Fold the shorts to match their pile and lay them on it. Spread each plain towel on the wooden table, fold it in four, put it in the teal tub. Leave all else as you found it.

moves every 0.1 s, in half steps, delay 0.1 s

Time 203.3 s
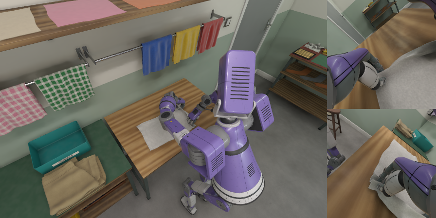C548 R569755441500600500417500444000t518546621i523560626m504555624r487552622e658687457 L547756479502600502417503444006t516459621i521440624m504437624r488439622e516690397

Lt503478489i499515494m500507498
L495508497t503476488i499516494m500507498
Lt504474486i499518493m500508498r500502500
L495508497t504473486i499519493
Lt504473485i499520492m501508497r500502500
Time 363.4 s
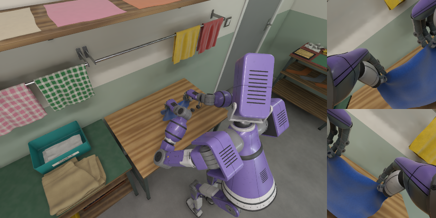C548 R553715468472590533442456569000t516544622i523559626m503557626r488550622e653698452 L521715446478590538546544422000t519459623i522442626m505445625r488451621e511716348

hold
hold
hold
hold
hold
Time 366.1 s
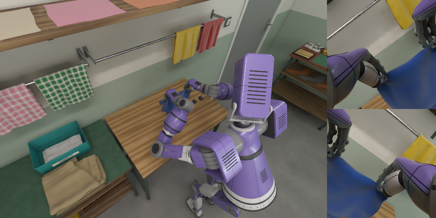C548 R551689468466585540445447565000t516544622i523559626m502557626r488550622e648689457 L519689446473585545543553427000t519458623i522442627m505445625r488451621e506707358

hold
hold
hold
hold
hold
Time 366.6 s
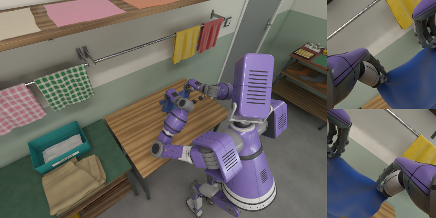C548 R551689468466585540445447565000t516544622i523559626m502556626r488550622e648689457 L519689446473585545543553427000t519458623i522442627m505445625r488451621e506707358

hold
hold
hold
hold
R494504499 L493504500
R485508498 L484508500
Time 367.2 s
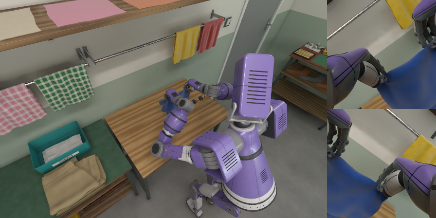C548 R551689468466585540445447565000t516544622i523559626m502556626r488550622e648689457 L519689446473585545543553427000t519458623i522442627m505445625r488451621e506707358

R474512497498500499500 L474512497
R464516495 L464516495
R455518495 L456520496498500499500
R450520494 L450520494
R453520494499500497500 L451520493
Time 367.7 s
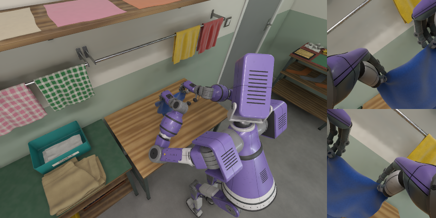C548 R541693467466585540445448565000t516544622i523559626m502556626r488550622e640692456 L510693445474586545543552426000t519458623i522442627m505445625r488451621e504707351

R456520493 L455520495498502499500
R461522496498500499500e466504494 L461522496e487494467
R467524497e478504494 L467524497e491496472
R479526497 L479528497498500499500e497502477
R489530498498500499500 L489530498
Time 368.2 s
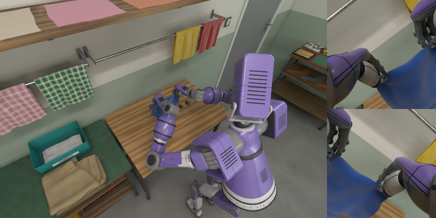C548 R531700466468586539444450566000t516544622i523559626m502556626r488550622e629694454 L499700444474586544543551425000t519458623i522442627m505445625r488451621e501707342

R500536500497500498500 L500536500498500499500
R506540501 L506540501498500499500
R511546502498500499500 L510546503497500498500
R512546503497500498500 L512546503497500498500
R515544502496500495500 L513544501495500497500
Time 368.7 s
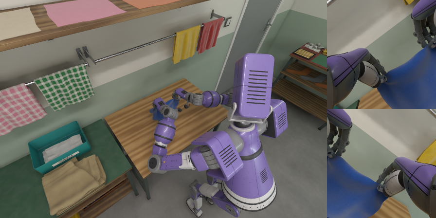C548 R531711466469588537443452567000t516544622i523559626m502556626r488550622e631699452 L500711444476588542544548424000t519458623i522442627m505445625r488451621e503710338

R518542501494500494500e520506498 L516542500493500496500
R520540498494500494500e522504499 L522540499491500495500
R524536495494500494500 L525538493491500495500
R526536492492500493500 L526534492491498495500
R528534491492500493500 L528534491491500495500
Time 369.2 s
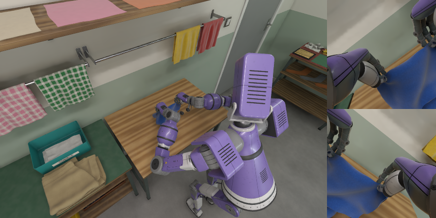C548 R537722465474591532441459569000t516544622i523559626m502556626r488550622e637701450 L505722443479591536546541421000t519459623i522442627m505445625r488451621e507714338

R528532491492500493500 L528534491491500495500m499511495
R528532488493500496500 L528532488493500496500
R527530486493500496500 L527530486493500496500e507508492
R529530482494500494500 L529530482493500496500i497527488m501511495e505508491
R529530482494500494500t504532482 L529528482493500496500
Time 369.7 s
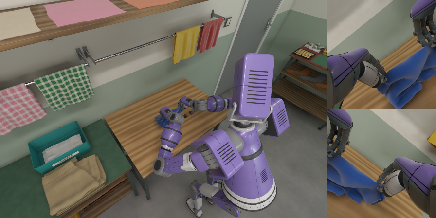C548 R545730461478594526439466572000t516543622i523559626m502556626r488550622e643704449 L513731439483594529547534419000t518459623i522442626m503446625r488451621e510718337

R530530480494500494500 L529528482493500496500t502465480r500501500
R530526480494500494500e523500497 L530528480493500496500
R530528480494500494500r500499500e523500497 L530528480493500496500t503464480
R529526482495500497500e525504493 L530528480493500496500
R528526479495500497500e525506493 L530528480495500497500
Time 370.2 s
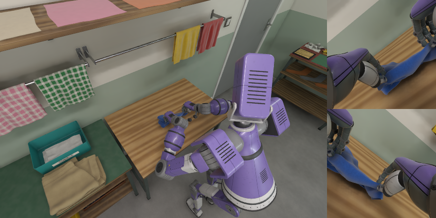C548 R553738456483596521438473573000t516544622i523559626m502556626r488549622e650705447 L522738434486596523548527417000t518459624i522443627m504447625r488452621e513721335

R528526479i497474488 L530526480497500498500
R530526480498500496500 L528526479497500498500
R531526479498500496500 L529526478497500498500
R529526478497500498500 L529526478497500498500
R528524479497500498500 L528524479497500498500
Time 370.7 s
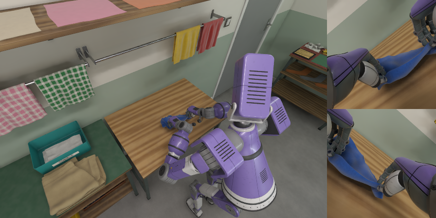C548 R561746450485597518437477574000t515544622i521559626m502556626r488549622e657707445 L530746428488597520549523416000t518459624i522443627m504447625r488452621e517724331

R523520484 L523520484497500498500
R519516488499500497500 L519516488
R512512491 L512512491498500499500
R506506494498500499500 L507506495
hold
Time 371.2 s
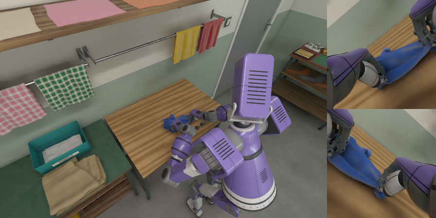C548 R566750446487598516437479574000t515543622i521559626m502556626r488549622e661709442 L535750424489598518549521416000t518459624i522443627m504447625r488452621e521727327

hold
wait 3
R502496501t504528485i499476490m502489494r500501500 L500498500t502468483i498524489m501509495r500499500
R502494501t502514495i500486495m502494497r500505500 L500496500t500482493i499514494m501504498r500496500
R500492500t500493501i500500498m502504499r500513500 L501492498t498503499i500499498m500493500r500489501
R500490500t500493502i500499499m501501500r500508500 L501490498t497503500i500500499m500497500r500492500
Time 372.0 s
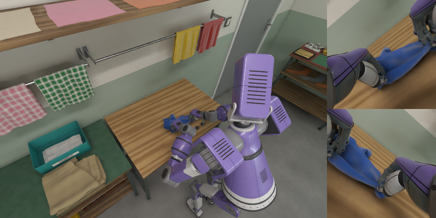C548 R567749446487598516437479575000t516543623i521559626m503557626r488552621e662708442 L535750424490598518549521416001t518460624i522443626m504446625r488449621e521727327

R501488498t499486502i499504499m501506499r500509500 L501488498t497510501i499495499m500492500r500491500
R501486498t500492501i500503500m500503500r500502500 L502486497t497507501i499497499m500497500r500496500e493494505
R501484498t500491500i500507500m500507500r500507500 L502484497t498511500i500492499m500493500r500492500
R502482497t500499500i500502500m500502500r500502500 L502482497t500502500i500498500m500498500r500497500
R502482497t500495500i500506500m500506500r500507500e498490508 L502482497t501505500i500494501m500494501r500493500
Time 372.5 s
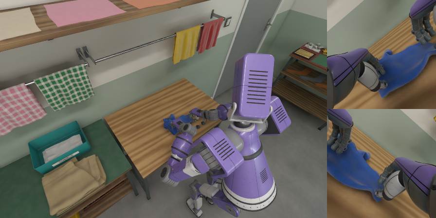C548 R567746445487598516437479575020t515529624i521564625m504564625r488564622e662707443 L536746423490598518549521416021t514472624i521436625m504437625r488437622e520726328

R502484497t500495500i500506500m500506500r500506500 L501484498t501504500i500495501m500494500r500493500
R503492499 L501490498
R500496500t500497500
Lm500499500
hold
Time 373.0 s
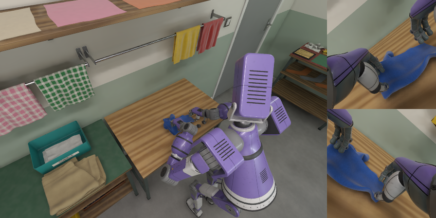C548 R567743445487598516437479575031t515524624i521570625m504570625r487571622e661706444 L536743422490598518549521416031t515476624i521430626m504430625r488429622e519726329

Rr500501500 L499498502t500501500i500499500m500499500
R500490507498498496500 L495490504497502498500
R500480512494498494500t500498500i500502500m500501500r500501500 L490480506492502498500t500502500i500498500m500498500r500499500
R499468518491498492500r500501500 L483468509489504496500m500499500
R498458524488496489500t500498500i500502500m500502500r500502500 L481458512484506491500t500502500i500498500m500498500r500498500
R499450530486494485500 L476450514481506489500
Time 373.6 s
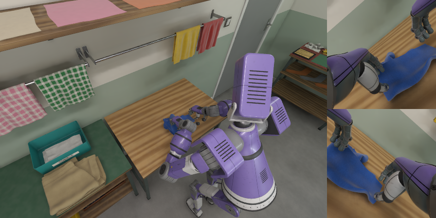C548 R567739447490599512435485574034t515522624i521572625m504571625r487572622e660703447 L534739423492599513548516414035t515478624i521428626m504428625r487428622e517724334

R498446531483494486500t500498500i500502500m500502500r500502500 L475446515480506491500t500502500i500498500m500498500r500498500
R497448529485494487500 L476448514482506492500
R498454524486494488500m500502500r500501500e481462524 L480452511484504491500m500499500r500498500
R499464518490496490500m500501500 L486464508488504493500r500499500
R499474513492496493500 L489474507490504497500
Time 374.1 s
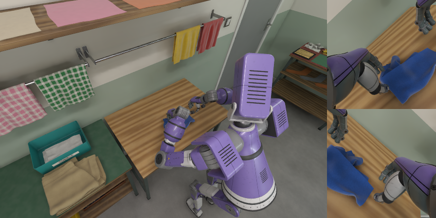C548 R567725454503600498430504571039t515520624i521574625m504574625r487574622e656693454 L528725426501600497544496410039t515480624i521426626m504426625r487426622e512717348

R500486507 L494486503495502497500
L497496501498500499500
hold
hold
R507502500500496500500 L506500506500506500500
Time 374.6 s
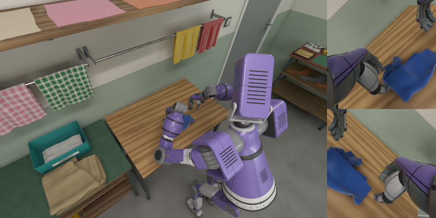C548 R568722456506600494429508570039t515520624i521574625m504574625r487575622e654690455 L527722427503600492542491410039t515480624i521426626m504426625r487425622e511714352

R520502498500490500500 L510502510500512500500
R533502496500482500500 L515502518498520499500
R542502495500476500500t500499500i500501500r500501500 L519502523497526501500i500501500m500501500r500501500
R551504495501472503500 L524502530498532499500
R558504496501470503500 L526504531498534499500t500499500
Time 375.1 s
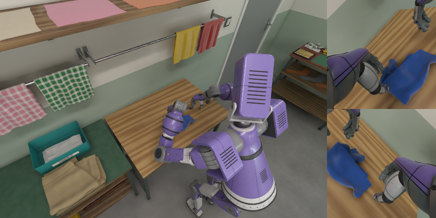C548 R574722455507600495421508561040t515520624i521574625m504574625r487575622e663688454 L530722431502600490529490405039t515480624i521426626m504426625r487425622e511713355

R558504496500470500500 L526504531497534501500
R554504494500470500500m500501500 L524502530498534499500r500501500
R552506493499470502500 L526504531498536499500
R547506490499470502500 L529504530498534499500i500501500m500501500
R538504487499470502500 L531506527498534499500
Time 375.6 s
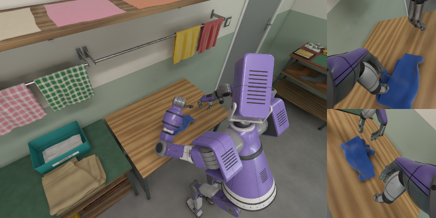C548 R589723453506600498407507535041t514519624i521575625m504575625r487575622e684679447 L537723439499599488496488401037t515479624i521427626m504427625r487427622e512710362

R528504484499470502500 L532508525498534499500m501500500r500501500
R523506481501470503500 L537510528498534499500t500499500m500501500
R520508477499470502500 L541512529500536500500i500501500m500499500
R519506476499470502500 L547516530499536502500m500501500
R516506477499470502500 L549520531500534500500m500500501
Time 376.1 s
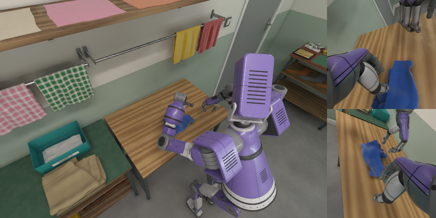C548 R597725449505600500400505507041t514519624i521575625m504575625r487575622e693672442 L546726447495599487464486408036t515479624i521428626m504428625r487428622e516708370

R516508477499470502500 L550526529500534500500t500499500m500501500
R515508479498468503500 L550532529500534500500i500501500r500501500
R514510480498468503500 L547534527500534500500t500499500m500501500
R513510485499470502500 L540536523500534500500r500501500
R509510489499470502500 L529540517500534500500t500499500m500501500
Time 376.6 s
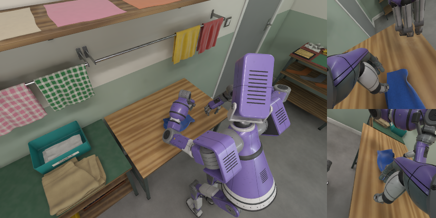C548 R601727443502600500403502478041t514519624i521575625m504575625r487575622e696670439 L560733455490599488436485425034t515478624i521429626m504428625r488428622e524706379

R505512491499470502500 L519544511500532500500
R503514495499470502500 L510550506502524501500
R501514498500472500500 L503550502502510501500
R500514500500478500500 L501544498500504500500
R500510500500484500500 L500536500
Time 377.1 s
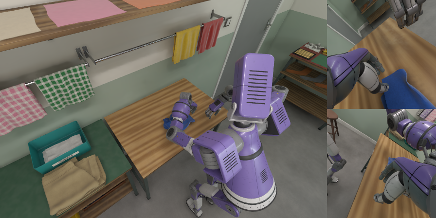C548 R603730441500600500413500452041t514519624i521575625m504575625r487575622e694673441 L565746458487599491420484442033t515477624i521430626m504429625r488429622e529707382

R500506500 L500518500
L500506500
hold
hold
L502506501
L502512501
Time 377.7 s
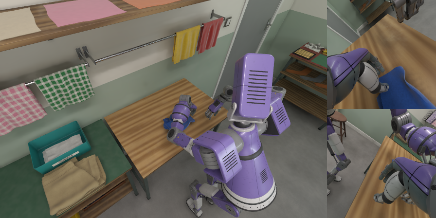C548 R603732441500600500416500445041t514519624i521575625m504575625r487575622e692675442 L565750458487599491419484443033t515477624i521430626m504429625r488429622e530709381

L503514502
L503512502
L503514502
L502514501
hold
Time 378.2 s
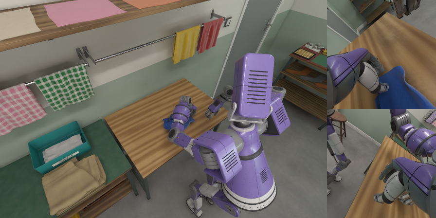C548 R603732441500600500416500446041t514519624i521575625m504575625r487575622e692675442 L565754458487599491419484443033t515477624i521430626m504429625r488429622e531709381

L500502500
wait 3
L500502500
L500504500
L500506500
L498506499
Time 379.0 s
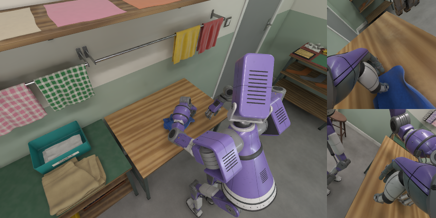C548 R603732441500600500416500446041t514519624i521575625m504575625r487575622e692675442 L565755458487599491419484443033t515477624i521430626m504429625r488429622e531710381

L498506499
Lt500498500i500502500m500501500r500505500
L497506498t501491498i500505499m500503499r500507500
L495506497496498502500t501482495i500511497m500505498
L494506494t503473491i500516495m500508497r500503500
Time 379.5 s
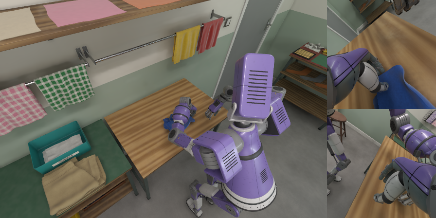C548 R603732441500600500416500446041t514519624i521575625m504575625r487575622e692675442 L565756458487599491419485443025t515472624i521433625m504431625r488434622e531710381

L498502496499500502500t503470487i499517494m500510497r500502500
L497502498499500502500t503479490i499513495m500508498r500503500
L497502498498500503500t503480491i499514496m500506499r500503500
L497502498t502483493i500513496r500503500
L497504498499500502500t502482492i500514495m500505499r500504500
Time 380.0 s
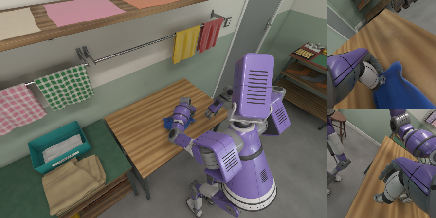C548 R603732441500600500416500446041t514519624i521575625m504575625r487575622e692675442 L564756457485598489420482443001t516457620i520441623m504440623r488439622e531710381

L495504497499500502500t502486494i500513496m500505499r500504500
L495504497498500503500t501488495i500512496
L495504497t501489496i500511497m500504500r500502500
L495506497t502482492i499515495m501505498r500502500
L495506497497500501500m501506498
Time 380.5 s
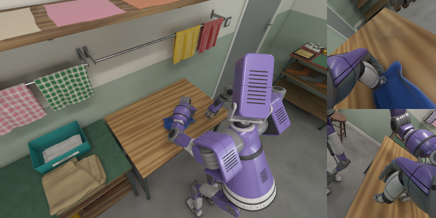C548 R603732441500600500416500446041t514519624i521575625m504575625r487575622e692675442 L564756457484598489420480443001t516458621i521442624m504442624r488443622e531710381

L493504496496500502500t503475487i499519492m501508497r500502500
L493504496498500503500
Lt503473485i499521491m500508496
L497504498499500502500t503472485m500509496r500501500
Lr500501500
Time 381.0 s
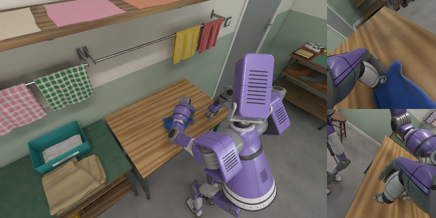C548 R603732441500600500416500446041t514519624i521575625m504575625r487575622e692675442 L563756456482598487421478443000t517457621i527444624m504443624r488446622e530709381

Lt503472485i491516493r500502500
L500504500i490516493m500510496
Lt503472484i491518492r500502500
Li496521490
Lt507471484
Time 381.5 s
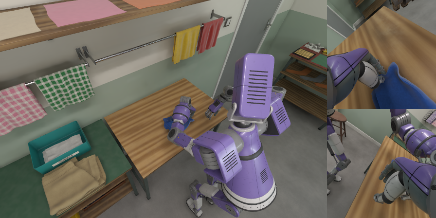C548 R603732441500600500416500446041t514519624i521575625m504575625r487575622e692675442 L563756456482597487421478443000t513456621i525445625m503443624r488448622e531709381

Li494519491m501511495r500501500
Lt507471484
Li496521490
L500496500
L498488499501500498500m502512495
L497474498502500497500r500501500
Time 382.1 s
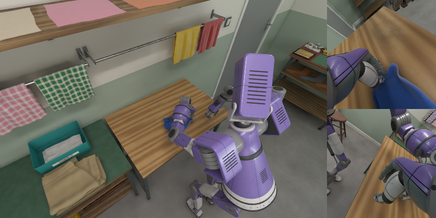C548 R603732441500600500416500446041t514519624i521575625m504575625r487575622e692675442 L563756456482597487421478443000t512456621i522445625m503443625r487449622e530709381

L497458498503500495500t508471484
L497446498503500495500i497522490
L498440496503500495500
L498436496503500495500t508470483
L499434495503500495500t508469483i497522489m502512494r500501500
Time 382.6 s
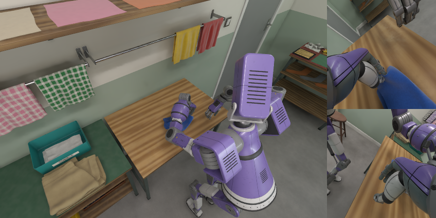C548 R603732441500600500416500446041t514519624i521575625m504575625r487575622e692675442 L562744456486598490420483443000t512456622i522445625m503443625r487450622e527707381

L497436494504500493500
L497438494503500495500m501513494
L497434494503500495500
L498436492503500495500e475468507
L499436490503500495500i496523489e467462504
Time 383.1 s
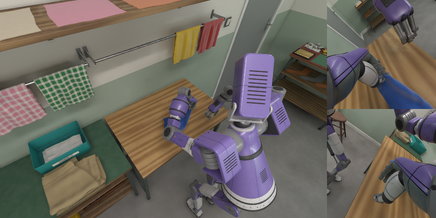C548 R603732441500600500416500446041t514519624i521575625m504575625r487575622e692675442 L561726454491599494419489442000t512456622i523445626m503443626r487451622e523703381

R500500500 L497436489503500495500e474464506
L497438489t508469482e473462503
L497436489503500495500e475462504
L497436489503500495500e476462502
L498438487501500494500e474456501
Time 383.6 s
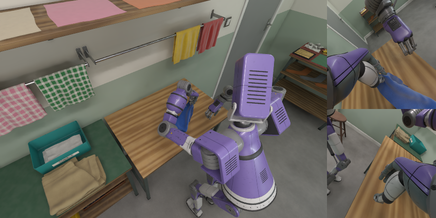C548 R603732441500600500416500446041t514519624i521575625m504575625r487575622e692675442 L561708451495600497419494442000t512456622i522445626m503444626r487451622e515693382

L498440487503500495500e480460502
L499444490503500495500
L498454492
L499464495501502498500r500501500
L499480497
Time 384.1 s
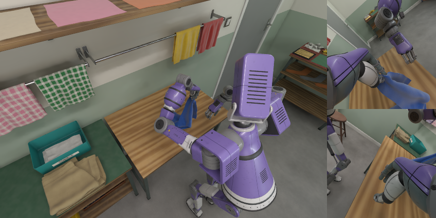C548 R603732441500600500416500446041t514519624i521575625m504575625r487575622e692675442 L561692448499600499419499442000t512456622i522445626m503444626r487451622e510684383

L500492500501500498500
L500498500
hold
hold
hold
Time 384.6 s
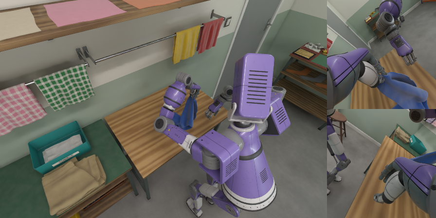C548 R603732441500600500416500446041t514519624i521575625m504575625r487575622e692675442 L561690448500600500418500442000t512456622i522445626m503444626r487452622e510683383

hold
hold
hold
hold
hold
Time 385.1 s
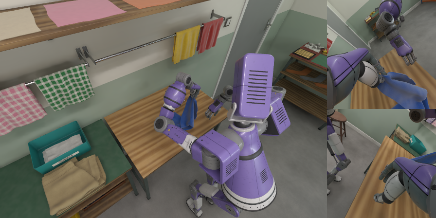C548 R603732441500600500416500446041t514519624i521575625m504575625r487575622e692675442 L560690448500600500418500442000t512456622i522445626m503444626r487452622e510683383

hold
hold
hold
hold
hold
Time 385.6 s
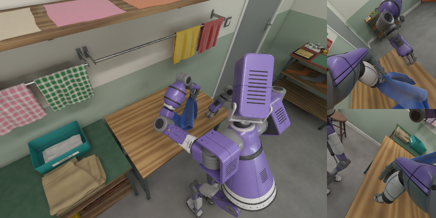C548 R603732441500600500416500446041t514519624i521575625m504575625r487575622e692675442 L561690448500600500418500442000t512456622i522445626m503444626r487452622e510683383

hold
hold
hold
hold
hold
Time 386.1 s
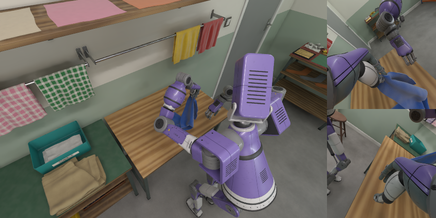C548 R603732441500600500416500446041t514519624i521575625m504575625r487575622e692675442 L561690448500600500418500442000t512456622i522445626m503444626r487452622e510683383

hold
hold
hold
hold
hold
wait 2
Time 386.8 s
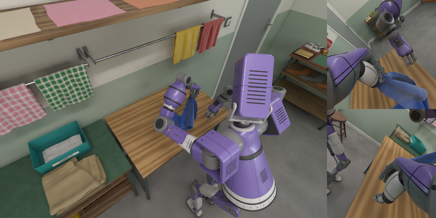C548 R603732441500600500416500446041t514519624i521575625m504575625r487575622e692675442 L561690448500600500418500442000t512456622i522445626m503444626r487452622e510683383

hold
hold
hold
R503500502 L506502497
R509500505500498500500 L517504491
R515500511 L527506486
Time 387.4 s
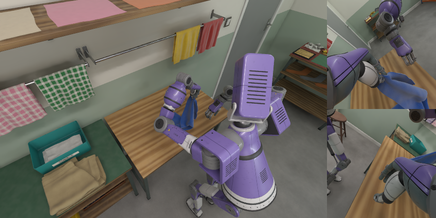C548 R603732441500600500416500445041t514519624i521575625m504575625r487575622e692674441 L561690448500600500418500442000t512456622i522445626m503444626r487452622e510683383

R520500514500498500500 L534508481
R521500515 L542510476e499500497
R522500517500498500500 L545510475e493492496
R520500516500496500500 L539512476e497496498
R518500513 L534514481
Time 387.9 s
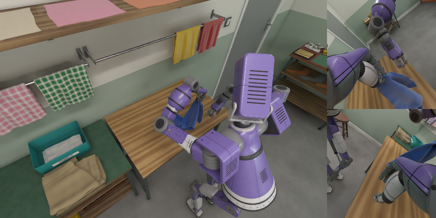C548 R609732445500600500417500444041t514519624i521575625m504575625r487575622e695671440 L572693442500600500418500442000t512456622i522445626m503444626r487452622e510683383

R511500509500498500500 L523516488
R506500506 L513524494498498499500
L501534503
L493542508500496500500
L490544510500496500500
